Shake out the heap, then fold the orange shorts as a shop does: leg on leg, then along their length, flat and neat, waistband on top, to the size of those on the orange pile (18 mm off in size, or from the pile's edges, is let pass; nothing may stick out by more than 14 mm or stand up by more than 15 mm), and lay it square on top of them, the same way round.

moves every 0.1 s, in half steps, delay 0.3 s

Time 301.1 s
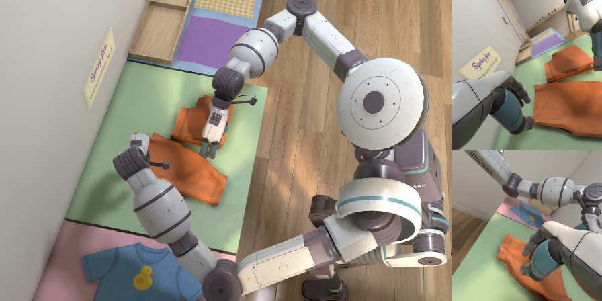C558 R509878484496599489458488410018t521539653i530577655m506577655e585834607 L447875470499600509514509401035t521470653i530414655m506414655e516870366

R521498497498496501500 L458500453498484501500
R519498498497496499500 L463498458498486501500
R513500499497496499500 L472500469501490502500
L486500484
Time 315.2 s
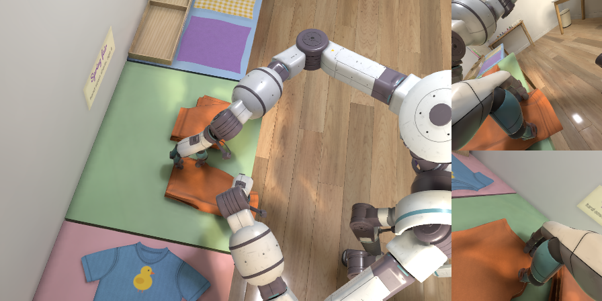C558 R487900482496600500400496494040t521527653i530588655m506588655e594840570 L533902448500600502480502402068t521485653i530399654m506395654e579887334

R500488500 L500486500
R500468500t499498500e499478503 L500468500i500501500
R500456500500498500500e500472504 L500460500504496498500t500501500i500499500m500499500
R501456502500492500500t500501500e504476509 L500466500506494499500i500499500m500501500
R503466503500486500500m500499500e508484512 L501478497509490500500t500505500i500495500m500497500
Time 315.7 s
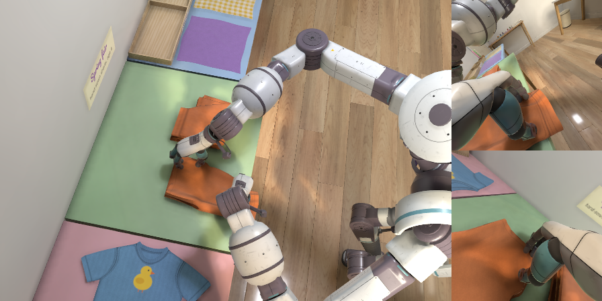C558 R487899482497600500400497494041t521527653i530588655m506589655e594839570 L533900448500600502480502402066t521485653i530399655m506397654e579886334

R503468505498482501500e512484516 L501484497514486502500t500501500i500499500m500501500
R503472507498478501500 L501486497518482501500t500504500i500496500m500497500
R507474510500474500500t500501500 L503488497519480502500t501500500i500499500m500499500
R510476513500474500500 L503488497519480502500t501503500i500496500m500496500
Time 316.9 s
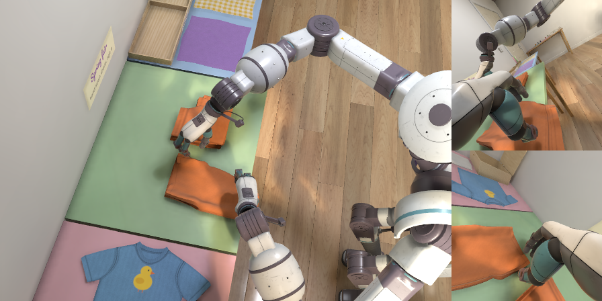C558 R492882489495600498413495451040t521528653i530588655m506588655e602832580 L534889448491594534513535407075t521490653i530394655m506394654e595893320

R512490521499470498500t500501500i500499500 L507500497523474507500t500495500i500504500m500502500
R514492520500470500500t500501500i500499500m500499500 L510500498522474510500t500499500i500502500m500502500
R514494520500470500500t500505499i500496499m500498499 L513502499521472512500t500497500i500502500
R514496520501472497500t500502500i500499500m500498500 L515502500520470515500t500492500i500505500m500503500
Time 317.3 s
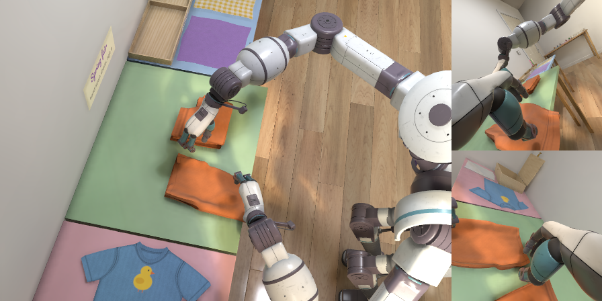C558 R495880493495600496425494434037t521529653i530586655m506587655e605831583 L535888447482586547528550418071t521487653i530396655m506395654e606898315

R512492521501474497500t500503500i500498500m500499500 L515502500518470516500t500499500i500502500
R514496520499474498500t500498500i500501500 L514500498518470516500t500501500m500501500
R513498518499476498500t500501500i500499500 L514502498518470516500t500502500i500501500m500501500
R513498518499478498500t500504499i500497499m500498499e500502500 L517504499518470516500t500501500i500501500
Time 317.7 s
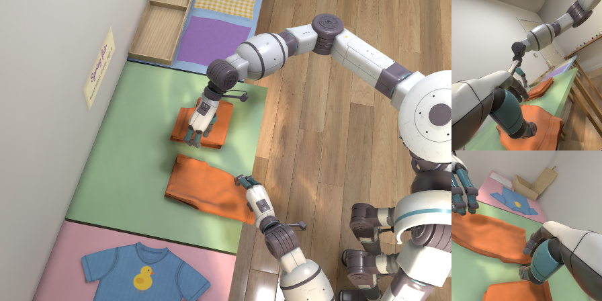C558 R497878497496600496440494420032t521532653i530584654m506585654e607834584 L537887447466577554538564433061t521481653i530400655m506398654e621907314

R509496515502480499500t500501500i500499500m500498500 L517504499518470516500t500496500i500503500m500501500
R509498515502482499500t500501500i500499500m500499500 L519504498518470516500t500500501i500501500
R510500511500484500500t500498501i500502501m500501501 L517504499516472517500t500499500i500502500m500504500
R506500508500488500500t500500501i499500500m500500501 L512504501511480510500t500494500i500504500m500503500e578536568
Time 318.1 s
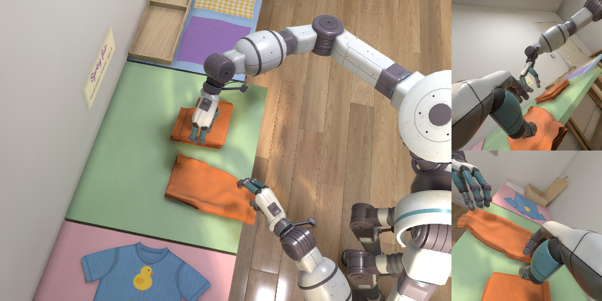C558 R500878500497600495453494412030t522533653i530583654m506585654e607836585 L539887447450566555542575448062t521483653i530401655m506399654e642923326

R503500505t500499500m500499500 L504502500504488505500t500499500i500501500m500501500e519502502
Lm500501500e479480455
Le468470440
Ri501501500 Le466468441
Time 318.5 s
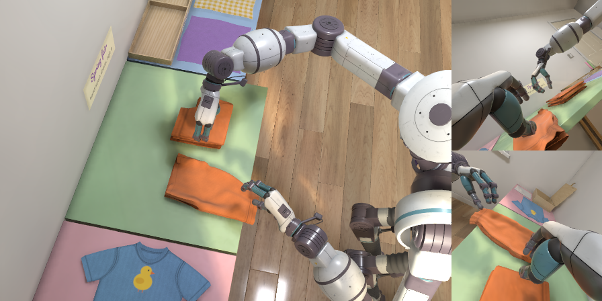C558 R502877503497600495464494407031t521533653i530583655m506584655e608836585 L542887446434555552542584465057t521480653i530404655m506402655e663935344

Le464466442
Le463466444
Le464464446
Le462462447
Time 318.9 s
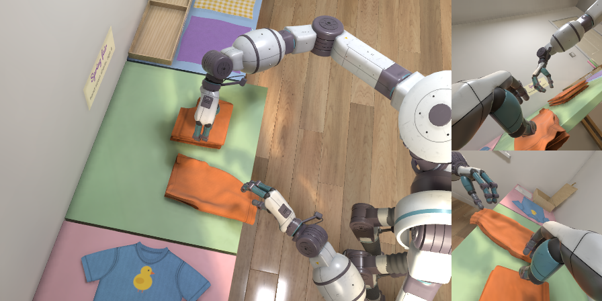C558 R502877503498600495464495407030t521533653i529583654m506583654e607836584 L542887446433554551542584466057t521480653i530404655m506403655e658930334

Le461458450
Le459458450
Le458456453
Le457454454
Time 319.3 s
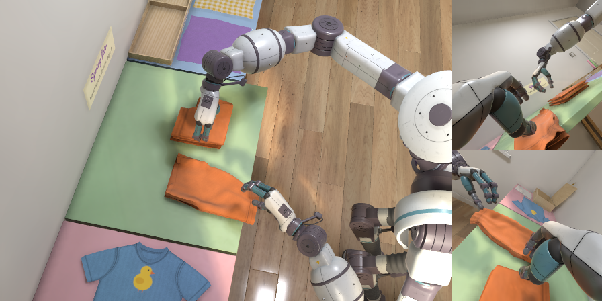C558 R502877503498600495464495407030t521532653i530584654m506583654e607836584 L542887446433554551542584466057t521480653i530404655m506403655e651923323

Li500501500m500501500e458452458
L504500500504492505500e499494494
L511500499511482510500
L522506499512476512500
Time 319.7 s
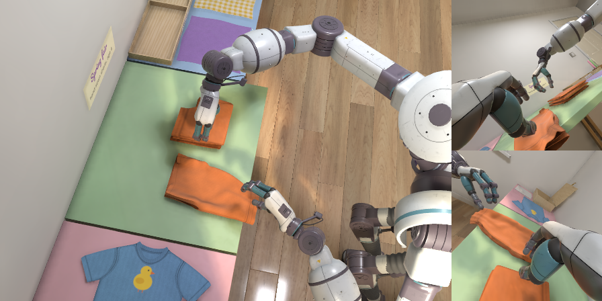C558 R502877503498600495464495407030t521532653i530584654m506583654e607836584 L542887446433554551542584465057t521480653i530404655m506403655e643915314

L526508499507476510500
R500500500 L526510499504476509500
L528514498504476509500
L527518496504476509500
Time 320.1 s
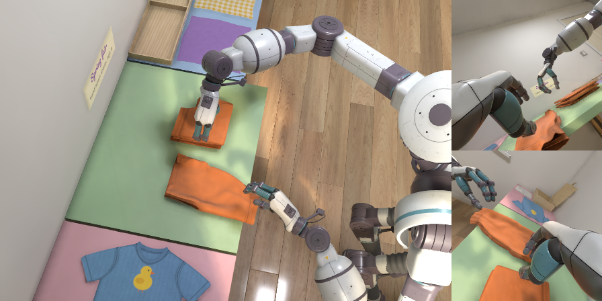C558 R502877503498600495464495407030t521532653i530584654m506583654e607836584 L545887446424547546540588476056t521480653i530404655m506404654e651921320

L527520496504478509500
L523522498504480509500e617528609
L520524500503480507500e602518602
L513526500502482504500e575508580
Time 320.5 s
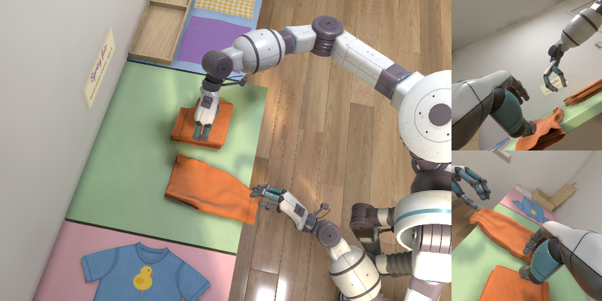C558 R502877503498600495464495407030t521532653i530584654m506583654e607836584 L550890445415541534538591484056t521480653i530404655m506404654e673933339

L509526500501486502500e551502553
L504530500500490500500e525498521
L504534500499492498500e516496506
L503536501498494496500e505496491
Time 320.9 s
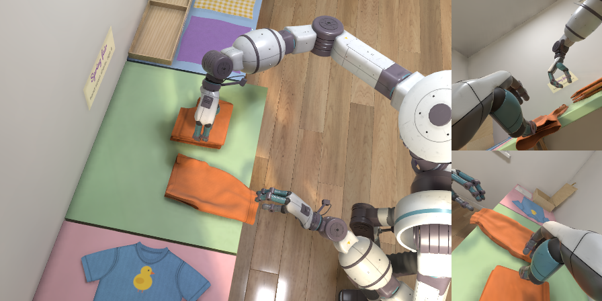C558 R502877503498600495464494407030t521532653i530584654m506583654e607836584 L553895444410537524536593491056t521480653i530404655m506404654e694937358

L503536501498496496500e503498492
L501526502e502498495
Le504500500
L500502500
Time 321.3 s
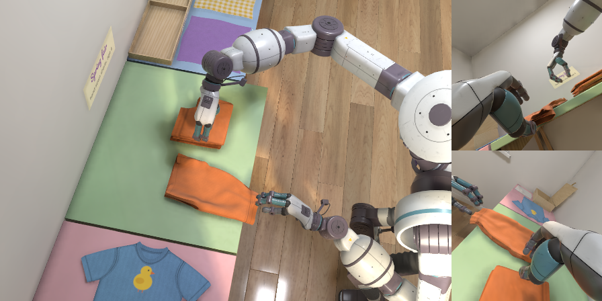C558 R502877503498600495464495407030t521532653i530584654m506583654e607836584 L554901444410538519537592492056t521480653i530404655m506404654e698936361

hold
hold
L498504501t500502500i500497500m500498500
L496508500i500498500
L493510499t500505500i500495500m500495500
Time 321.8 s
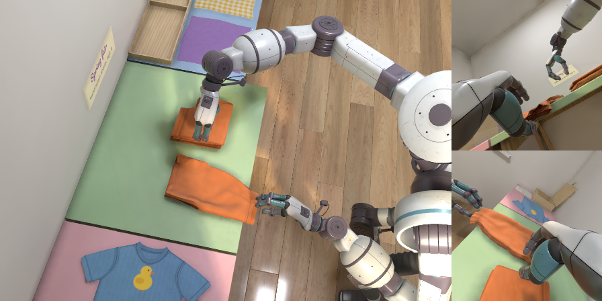C558 R502877503498600495464495407030t521532653i530584654m506583654e607836584 L554904444410539518538592492056t521480653i530404655m506404654e698936360

L491508500500498500500t500507500i500494500m500493500
L489506501
L487504501i500497500m500497500
L484502503
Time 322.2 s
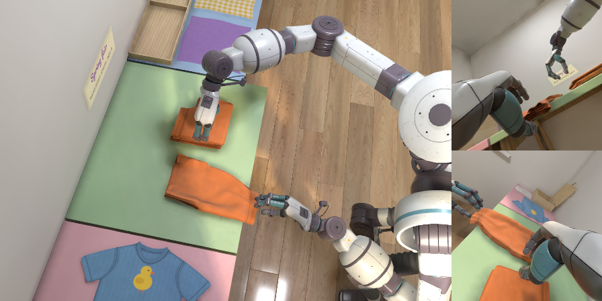C558 R502877503498600495464495407030t521532653i530584654m506583654e607836584 L553905444410539518538592492059t521482653i530402655m506402655e698936360

L482500504
L480500505e476506500
L482500504t500499500
L482500504i500501500m500501500
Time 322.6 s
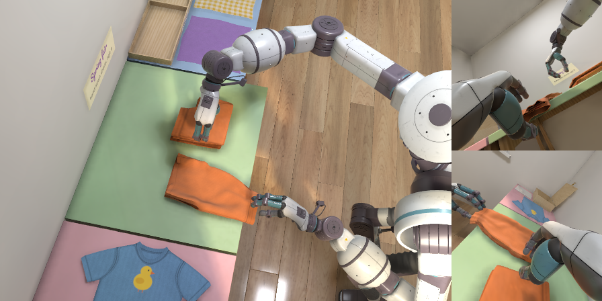C558 R502877503498600495464495407030t521532653i530584654m506583654e607836584 L551906445410539518538592492071t521488653i530397655m506396654e696937362

L484498503t500498500i500502500m500502500
L484498503t500497500m500501500
L486498504t501493500i500504500m500502500
L488498503t501500500i500501500m500501500
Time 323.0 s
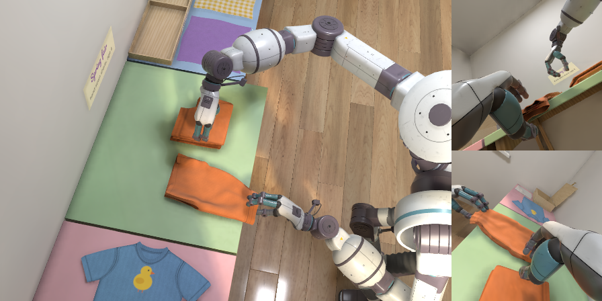C558 R502877503498600495464495407030t521532653i530584654m506583654e607836584 L547906445410539518538592492071t521488653i530397655m506396654e692938363

L490498502t500501500m500501500
hold
hold
hold
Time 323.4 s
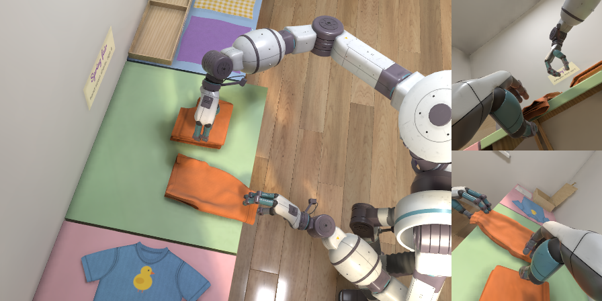C558 R502877503498600495464495407030t521532653i530584654m506583654e607836584 L544906446409539518538592492064t522483653i530400655m506398655e689939364

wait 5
R496500491 Lt500497500i500503500m500504500
R490500483 L502498499t500495500i500505500m500505500
R486500475502500499500 Li500505500m500505500
R484500474 Lt500496500i500505500m500505500
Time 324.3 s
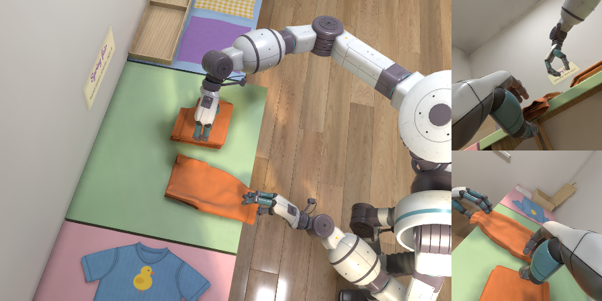C558 R502877503498600495464495407030t521532653i530584654m506583654e607836584 L543906446410539518538592492066t522485653i530399655m506398655e688939364

R482502471 Lt500496500i500505500m500505500
R481502469e474494477 Lt500496500i500505500m500505500
R482504466502500499500e473492475 L498498501t500496500i500505500m500505500
R480502465e472494473 Lt500496500i500505500m500505500
